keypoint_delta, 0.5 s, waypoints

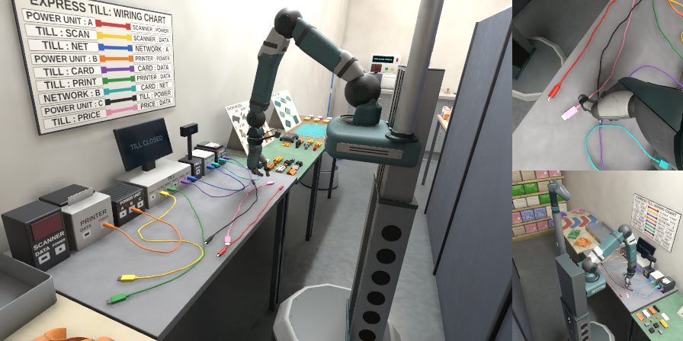R 45 484 1243, 33 80 50, -44 60 -67, 0, tips 54 53 113, 21 54 125, 5 37 70. Base. Camera 1343, 2 36 93, 100 -5 0

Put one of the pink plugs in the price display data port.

R514498502509499493507499494t500500500i500500500m500500500 B500500500
